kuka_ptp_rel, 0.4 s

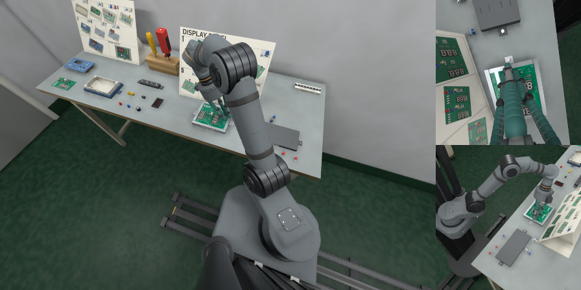R joints -44 -5 39 82 -44 93 87, 459 308 39, 1 -40 -92, -87 -45 19, 19. Torso joints 621. Base. Camera 0 190 635, 44 16 -88, 33 -94 0

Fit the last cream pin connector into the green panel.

PTP_REL {A1 -0.02, A2 -0.01, A3 -0.03, A4 0.12, A5 0.02, A6 -0.13, A7 0.14}
GRIP(34.2)
